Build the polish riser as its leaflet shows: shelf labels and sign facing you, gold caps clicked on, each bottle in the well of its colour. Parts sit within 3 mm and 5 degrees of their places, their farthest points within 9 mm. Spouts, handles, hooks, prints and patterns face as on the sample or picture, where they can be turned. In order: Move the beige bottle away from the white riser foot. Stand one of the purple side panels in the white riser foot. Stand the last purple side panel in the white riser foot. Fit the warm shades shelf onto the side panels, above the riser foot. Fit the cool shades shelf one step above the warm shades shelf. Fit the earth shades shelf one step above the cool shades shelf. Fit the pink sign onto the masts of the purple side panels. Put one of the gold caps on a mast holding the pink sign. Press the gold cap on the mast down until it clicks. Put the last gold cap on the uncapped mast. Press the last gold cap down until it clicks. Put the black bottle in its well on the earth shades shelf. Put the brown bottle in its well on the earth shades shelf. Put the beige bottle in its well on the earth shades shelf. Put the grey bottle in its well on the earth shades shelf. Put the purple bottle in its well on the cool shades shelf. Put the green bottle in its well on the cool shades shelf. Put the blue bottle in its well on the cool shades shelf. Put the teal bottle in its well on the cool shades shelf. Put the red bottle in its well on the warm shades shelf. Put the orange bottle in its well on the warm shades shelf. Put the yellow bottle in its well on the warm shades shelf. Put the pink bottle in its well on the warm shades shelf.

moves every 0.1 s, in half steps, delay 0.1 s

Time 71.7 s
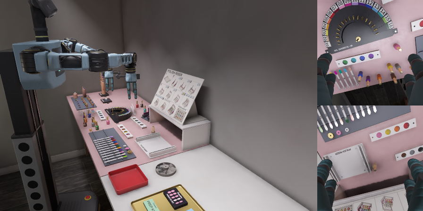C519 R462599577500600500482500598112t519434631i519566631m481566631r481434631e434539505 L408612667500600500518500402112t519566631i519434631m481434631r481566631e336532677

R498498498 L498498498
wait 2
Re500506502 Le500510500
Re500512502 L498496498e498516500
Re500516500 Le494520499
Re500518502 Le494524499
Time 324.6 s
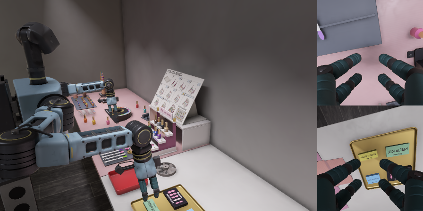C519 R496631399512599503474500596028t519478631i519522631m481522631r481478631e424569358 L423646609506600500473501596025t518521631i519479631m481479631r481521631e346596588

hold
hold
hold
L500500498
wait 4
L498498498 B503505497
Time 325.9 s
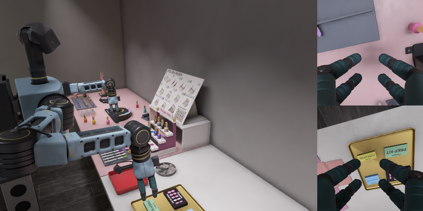C519 R494632401512599503476500597028t519478631i519522631m481522631r481478631e421569362 L426646613506600501475500597025t518521631i519479631m481479631r481521631e349597594

B528545472
B532550469
B535554466
B537556465
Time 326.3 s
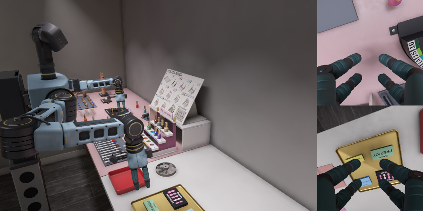C519 R488631414512599502484500599028t519478631i519522631m481522631r481478631e412569380 L437646630506600500483501598025t518521631i519479631m481479631r481521631e359597617

B537558464
B537558464
B536556464
B534553466
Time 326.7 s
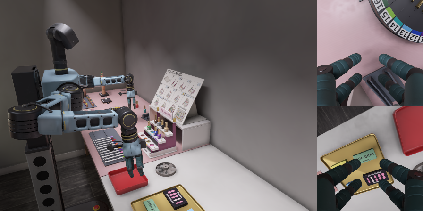C519 R482631431512599501494500600028t519478631i519522631m481522631r481478631e403569405 L454646651506600499493501600025t518521631i519479631m481479631r481521631e374597646

B531549469
B528543473
B523536478
B518529482
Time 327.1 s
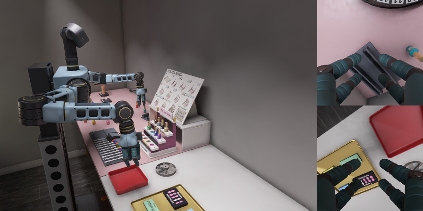C519 R477631446512599499504500600028t519478631i519522631m481522631r481478631e396569427 L470647668505600499503501600025t518521631i519479631m481479631r481521631e391596670

B513521487
B507511493
hold
hold
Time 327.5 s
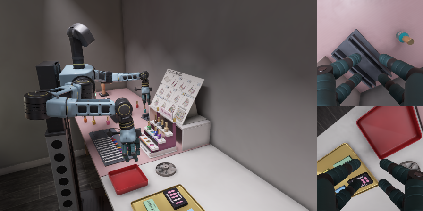C519 R476631453512599499508500600028t519478631i519522631m481522631r481478631e394569438 L478647675505600498507501600025t518521631i519479631m481479631r481521631e398596680

hold
hold
hold
hold
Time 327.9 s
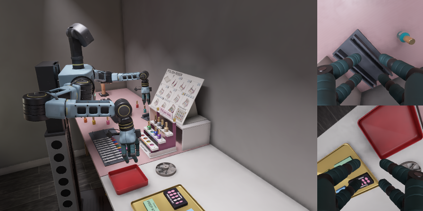C519 R476631452512599499508500600028t519478631i519522631m481522631r481478631e394569437 L478646674505600499507501600025t518521631i519479631m481479631r481521631e398596680

hold
hold
L490498515500502500500
L482498534500504502500
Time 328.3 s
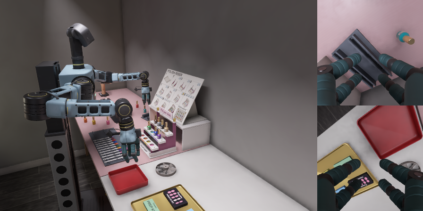C519 R476631452512599499507500600028t519478631i519522631m481522631r481478631e394569437 L478646674505600499507501600025t518521631i519479631m481479631r481521631e398596680

L468504565502506504500
L455510589501506506500
L450520597503508506500
L451528591503506506500
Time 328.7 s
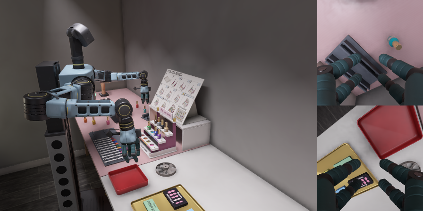C519 R476631452512599499507500600028t519478631i519522631m481522631r481478631e394569437 L474647683504600499509501600025t518521631i519479631m481479631r481521631e395595681

L462532568503506504500
L475530543
L485520522502502502500
hold
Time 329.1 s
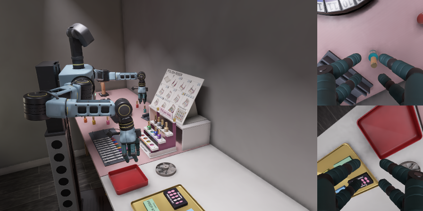C519 R476631452512599499508500600028t519478631i519522631m481522631r481478631e394569437 L467652695501600500513500599025t518521631i519479631m481479631r481521631e392594682

hold
hold
hold
L498518502
L498536502
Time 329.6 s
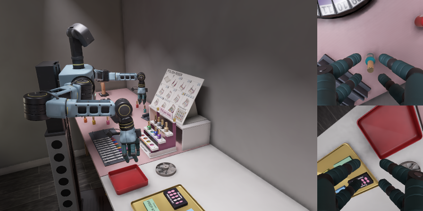C519 R476631452512599499507500600028t519478631i519522631m481522631r481478631e394569437 L467653696500600500513500599025t518521631i519479631m481479631r481521631e391594682

L496546502
L496542500
L498528500
L498514500
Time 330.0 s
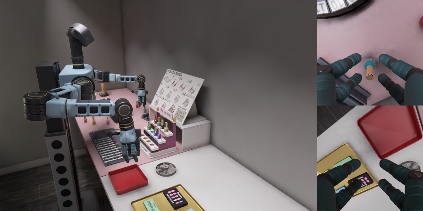C519 R476631452512599499508500600028t519478631i519522631m481522631r481478631e394569437 L466659697500600500513500599025t518521631i519479631m481479631r481521631e392596682

hold
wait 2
Lm500504500r500497501
Lm500503501
Lm500503501
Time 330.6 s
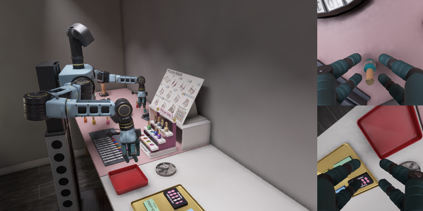C519 R476631452512599499508500600028t519478631i519522631m481522631r481478631e394569437 L466661697500600500513500599025t518521631i519479631m481479631r481521631e392596681

Lm500503500r500496500
Lm500504500r500496500
Lm500505500r500495500
Lm500505500r500495500
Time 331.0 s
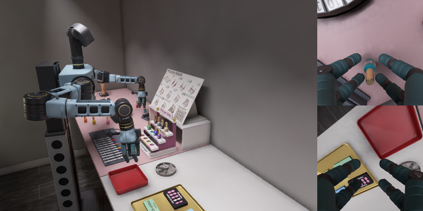C519 R476631452512599499508500600028t519478631i519522631m481522631r481478631e394569437 L466661697500600500513500599025t518521631i519479631m481484632r481516632e392596681

Lm500504499r500496499
Lm500504499r500496499
Lm500506498r500494498
Lm500507498r500493498
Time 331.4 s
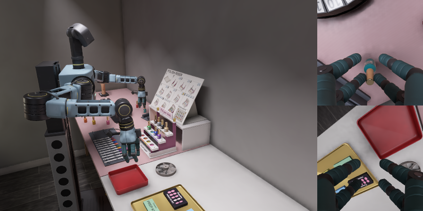C519 R476631452512599499507500600028t519478631i519522631m481522631r481478631e394569437 L466661697500600500513500599025t518521631i519479631m481486632r481513632e392596681

hold
hold
L498474486500498500500m500507497r500493497
L497450471500496500500
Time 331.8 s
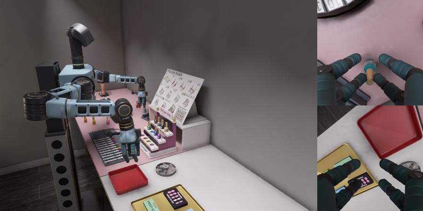C519 R476631452512599499508500600028t519478631i519522631m481522631r481478631e394569437 L466661697500600500513500599025t518521631i519479631m481487632r481513632e392596681

L497436459
L495440457500496500500
L496458467
L496478481498498500500
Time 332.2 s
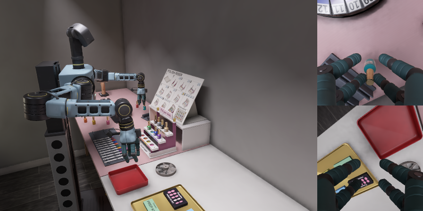C519 R476631452512599499508500600028t519478631i519522631m481522631r481478631e394569437 L466652691500600501511499599025t518521631i519479631m481487632r481513632e390594683

hold
L498498498
hold
hold
L500486470500498500500
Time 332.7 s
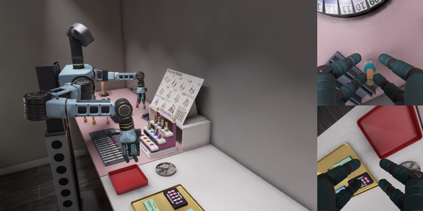C519 R476631452512599499507500600028t519478631i519522631m481522631r481478631e395569437 L466650689500600500510500599025t518521631i519479631m481487632r481513631e390593683

L503472438
L506456396500496500500
L508446366500494500500
L509442346
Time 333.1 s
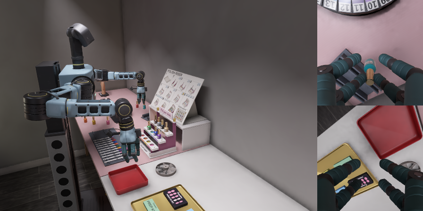C519 R476631452512599499508500600028t519478631i519522631m481522631r481478631e394569437 L467647681500600500509500600025t518521631i519479631m481487632r481513631e390593683

L509442338500496500500
L512444336498496500500
L514444334498496502500e584506472
L516446333498496502500e596482469
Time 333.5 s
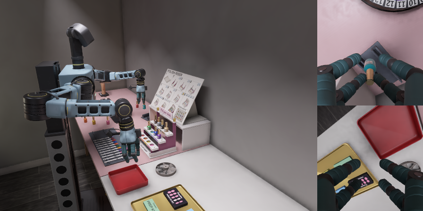C519 R476631452512599499508500600028t519478631i519522631m481522631r481478631e395569437 L469638656501600501506499600025t518521631i519479631m481487632r481513631e397596680

L518446333498496500500e605456466
L520446333498496500500e612440457
L522446333498496500500e615432445
L524448334498496500500e615436429
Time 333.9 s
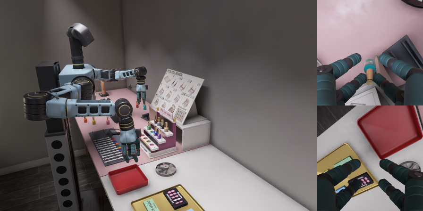C519 R476631452512599499508500600028t519478631i519522631m481522631r481478631e395568437 L472629629500600500504500600025t518521631i519479631m481487632r481513631e413591675

L526448336498496500500e613430413
L530450334498494500500e607442396
L530452334e599438383
L532460333498496500500e588444372
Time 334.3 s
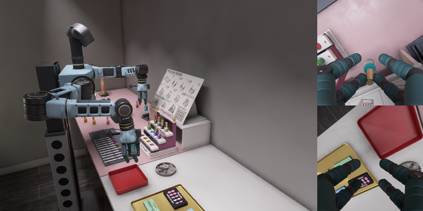C519 R476631452512599499508500600028t519478631i519522631m481522631r481478631e394569437 L476621603500600500501500600025t518521631i519479631m481487632r481513631e432581663

L534474333498496500500e573454362
L536502335498494498500
L535534343498494498500
L530570367498494498500
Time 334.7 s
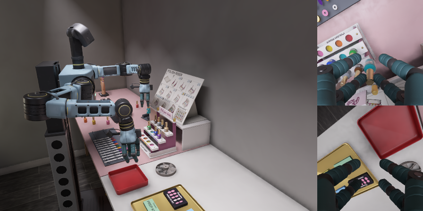C519 R476631452512599499508500600028t519478631i519522631m481522631r481478631e394569437 L482617576499600501499499600025t518521631i519479631m481487632r481513631e445573641

L525594396
L516594433498496498500
L511576463
L504548482
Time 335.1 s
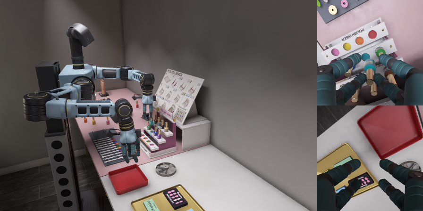C519 R476632452512599499508500600028t519478631i519522631m481522631r481478631e394569437 L487629557499600501496499600025t518521631i519479631m481487632r481513631e448578623

hold
hold
hold
hold
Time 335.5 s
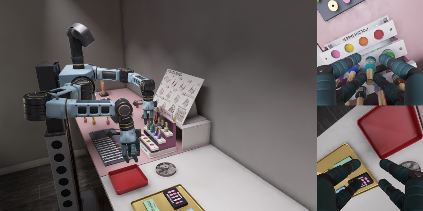C519 R476631452512599499508500600028t519478631i519522631m481522631r481478631e394569437 L488636555499600500495500600025t518521631i519479631m481487632r481513631e448580620

hold
L498506504500498498500
L497512506500496498500
L497518506
L498520504
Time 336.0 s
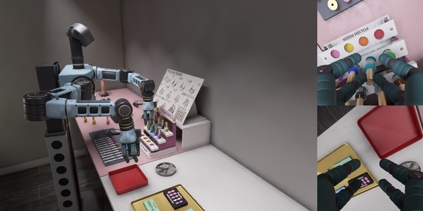C519 R476631452512599499508500600028t519478631i519522631m481522631r481478631e394569437 L488637555500600500495500600025t518521631i519479631m481487632r481513631e448581621

L498520502
L498518502
L498514502
hold
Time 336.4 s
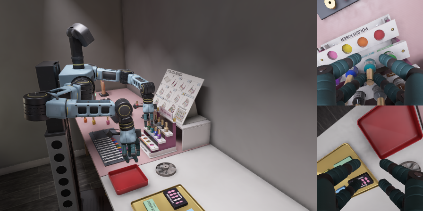C519 R476631452512599499508500600028t519478631i519522631m481522631r481478631e394569437 L488640555500600500494500600025t518521631i519479631m481487632r481513631e448582621

L498502502
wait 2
Lm500503499r500499500
Lm500500501r500500501
Lt500502500i500498500m500498500r500502500
Lt500501500i500499500m500497500r500502500
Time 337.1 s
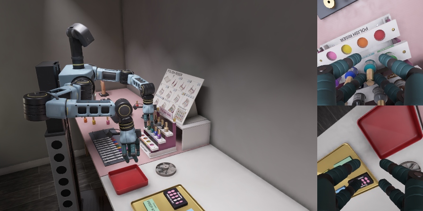C519 R476631452512599499508500600028t519478631i519522631m481522631r481478631e394569437 L488641555501600500494500600025t518521631i519479631m481486632r481514632e448583621

Lt500499500i500501500
Lt500499500i500501500
Lm500494499r500506499
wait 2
Lm500498500
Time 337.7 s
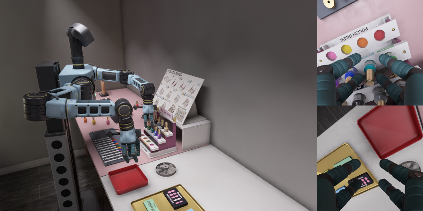C519 R476631452512599499508500600028t519478631i519522631m481522631r481478631e394569437 L488641555500600500494500600025t518521631i519479631m481481631r481519631e448583621

hold
L498498504
hold
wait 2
L498480502
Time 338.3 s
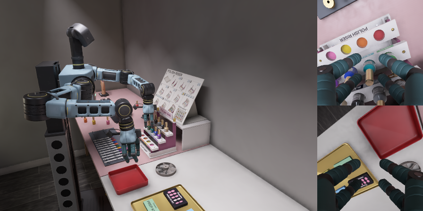C519 R476631452512599499508500600028t519478631i519522631m481522631r481478631e394569437 L488641555500600500494500600025t518521631i519479631m481479631r481521631e448583621

L496462503500502500500
L491456523500506500500
L484460552500512502500
L472472597500516502500
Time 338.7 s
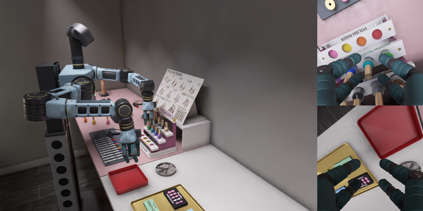C519 R476632452512599499507500600028t519478631i519522631m481522631r481478631e394569437 L487636557500600500495500600025t518521631i519479631m481479631r481521631e448581622

L464484635500518500500
L456494662500520500500
L453500676500518500500
L450506679502518502500
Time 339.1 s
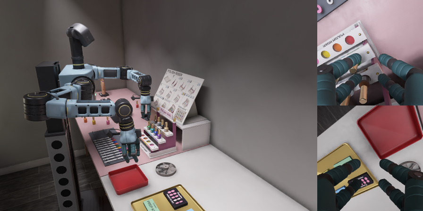C519 R476631452512599499507500600028t519478631i519522631m481522631r481478631e394569437 L482633578501600500505500600025t518521631i519479631m481479631r481521631e444580641

L450508679502516502500
L450510679502516502500
L452510680502516502500
L452512682502518502500
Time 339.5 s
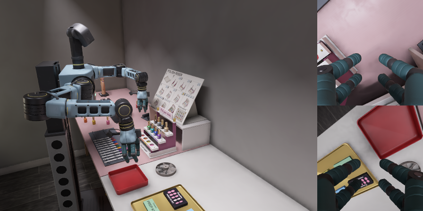C519 R476631452512599499507500600028t519478631i519522631m481522631r481478631e394569437 L475634606501600500515500599025t518521631i519479631m481479631r481521631e430580665

L452514682502518502500
L452514682502520502500
L454514680502520502500
L454514680502522500500
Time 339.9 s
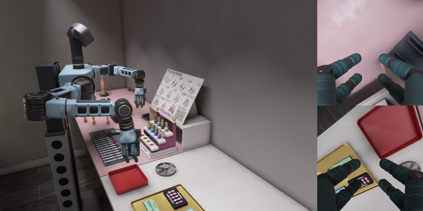C519 R476631452512599499507500600028t519478631i519522631m481522631r481478631e394569437 L468637635500600500525500597025t518521631i519479631m481479631r481521631e409579680

L454514682502522500500
L456514682502522500500
L456516682502524500500
L458516682502526500500
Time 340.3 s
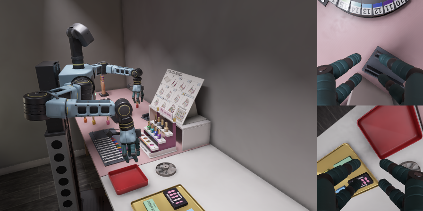C519 R476631452512599499507500600028t519478631i519522631m481522631r481478631e394569437 L461639664500600499536501593025t518521631i519479631m481479631r481521631e390578686

L458518682502526500500
L458518680502526500500
L459522676502524500500
L461524671502524500500
